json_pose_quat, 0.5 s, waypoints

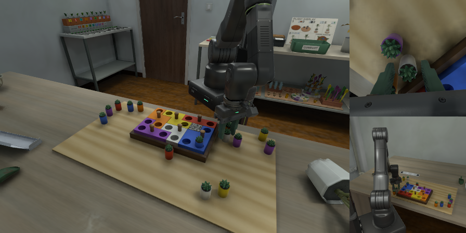R 294 344 43, 0 0 -100, 100 -6 0, 43. Base. Camera 715 707 454, -40 -74 -54, -88 48 0
{"arm": {"position": [0.294, 0.344, 0.043], "rotation": [0.002, 0.727, 0.687, -0.001], "gripper": 0.043}, "base": [0.000, 0.000, 0.000]}

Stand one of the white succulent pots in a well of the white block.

{"arm": {"position": [0.295, 0.344, 0.040], "rotation": [0.000, 0.724, 0.690, -0.001], "gripper": 0.026}}
